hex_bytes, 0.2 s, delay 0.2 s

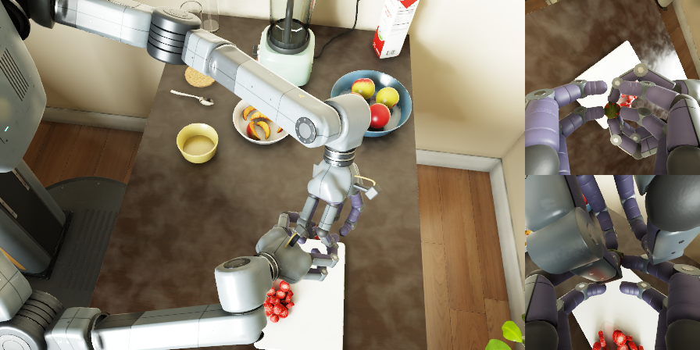R 141 942 410, 60 56 57, 69 0 -73, 24, tips 22 -22 156, 22 21 156, -22 20 156, -22 -19 156. L 164 907 398, -1 85 -52, -67 -39 -63, 15, tips 22 17 154, 22 -17 154, -22 -21 156, -22 21 156. Camera 1068, 2 86 52, 100 -2 0

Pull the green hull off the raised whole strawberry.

800800800800800800D188008008008008008008007DB800800825800800800800800800800E76800800800800800800800800800800800800
